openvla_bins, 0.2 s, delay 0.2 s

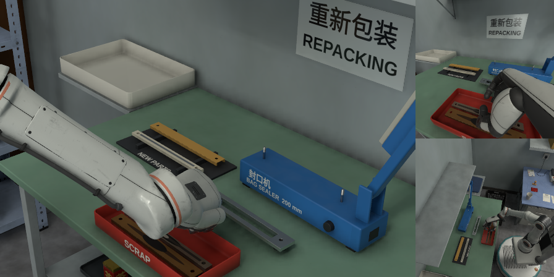R -78 147 1259, -34 48 80, 72 -42 56, 8, tips 24 46 154, 25 88 157, 9 61 105, -14 58 94, -31 56 84. Base. Camera 791, 0 -88 -48

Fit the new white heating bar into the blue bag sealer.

126 95 137 114 134 120 14 128 128 128 128 128 128 128 128 128 128 128 128 128 128 128 128 128 128
